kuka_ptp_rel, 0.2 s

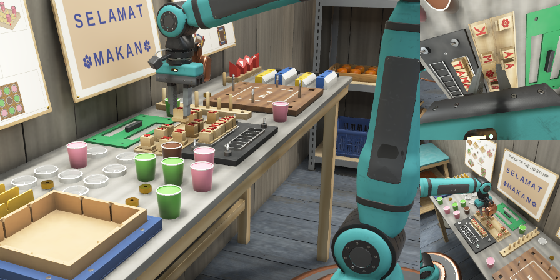R joints 6 -9 117 0 72 87, 547 -53 91, 1 1 -100, 100 -6 1, 27. Camera -34 1165 455, 36 -88 -31, -93 -38 -1

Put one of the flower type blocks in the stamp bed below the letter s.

PTP_REL {A1 3.73, A2 -2.97, A3 2.20, A4 0.04, A5 0.79, A6 -3.74}
GRIP(18.1)
